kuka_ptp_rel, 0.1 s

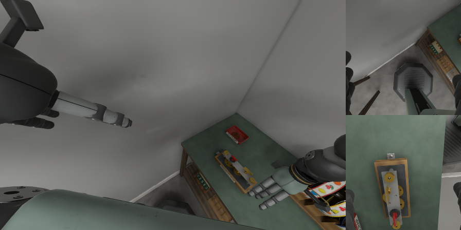R joints 138 86 -144 144 -84 -3 17, 293 -362 213, -1 1 -100, -63 78 1, 126, tips 0 -76 145, 23 102 129, 0 74 147, -23 103 129. L joints 22 132 65 144 -66 67 -82, 244 194 594, 42 0 -91, 0 -100 0, 126, tips 0 76 145, 23 -74 147, 0 -74 147, -23 -74 147. Torso joints 847. Base. Camera 130 11 753, 66 10 -74, 15 -99 0

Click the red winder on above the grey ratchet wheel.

END
